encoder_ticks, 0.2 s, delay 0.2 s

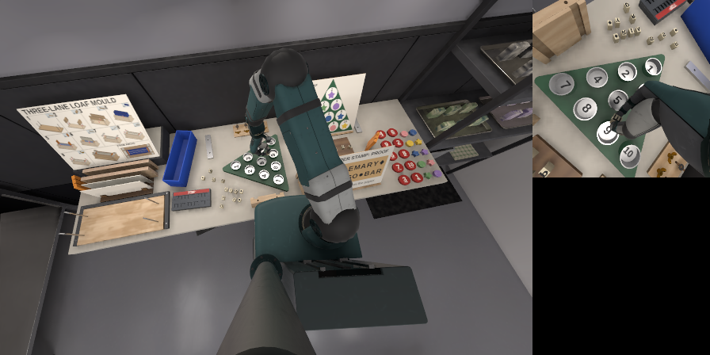R joints -24 52 104 32 -79, 458 146 94, 5 -63 -78, -24 75 -62, 2, tips 15 35 124, 16 59 126, 6 45 64. Torso joints 827. Base. Head -3 68. Camera -3 171 893, 37 -2 -93, -5 -100 0
1772,2635,3226,2408,1154,2,15,35,124,16,59,126,6,45,64,827,0,0,2048,2018,2822

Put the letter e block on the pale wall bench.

1649,2655,3159,2394,1302,0,16,45,121,18,49,123,6,45,64,827,0,0,2048,2017,2821
